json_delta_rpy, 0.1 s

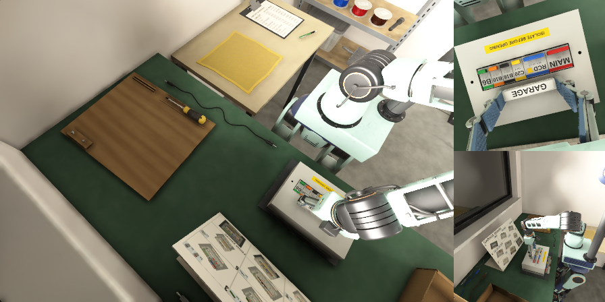R 340 133 107, -20 -1 -98, -1 100 0, 99. Base. Camera 614 -38 755, -36 -23 -91, -64 77 6

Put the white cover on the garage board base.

{"arm": {"position": {"x": -0.2, "y": -0.3, "z": -1.8}, "grip": 0.65}}
